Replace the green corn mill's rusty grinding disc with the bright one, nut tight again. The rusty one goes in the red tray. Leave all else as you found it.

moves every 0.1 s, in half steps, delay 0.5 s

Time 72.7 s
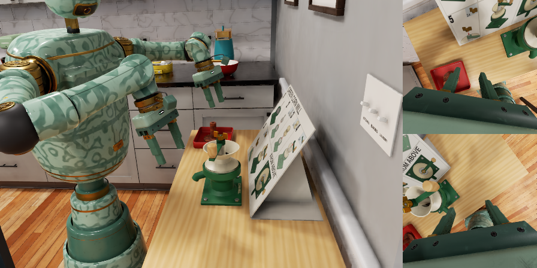C523 R475595438528596494446511417070e411552388 L508593537526596489435509425044e485555613

done
